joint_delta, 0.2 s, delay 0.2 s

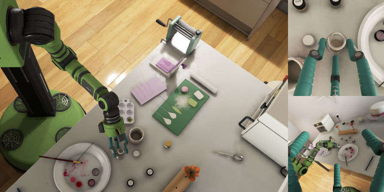R joints 26 26 4 123 -78 76 -32, 433 -87 461, 21 97 -7, 98 -21 4, 102. L joints -19 2 43 112 -147 60 3, 352 466 43, 65 18 -74, 59 -74 34, 44. Torso joints 780. Camera 688 427 1215, -45 12 -89, 7 99 10

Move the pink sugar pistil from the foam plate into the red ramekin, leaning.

R500500500500500500500501 L500500500499500498499513
